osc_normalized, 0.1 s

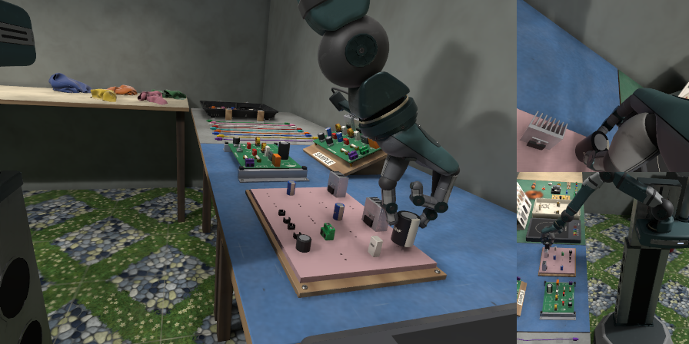R -116 -614 866, 1 -3 -100, -33 -94 2, 13, tips 15 27 124, 15 66 125, 7 44 69. Base. Camera -417 -306 1044, 91 -26 -33, -25 -97 8

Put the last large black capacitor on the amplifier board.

[0.007, 0.010, 0.094, 0.000, 0.000, 0.000, 1.00, 0.000, 0.000, 0.000, 0.000, 0.000, 0.000, 0.000, 0.000, -0.007, 0.000, 0.000, 0.000]
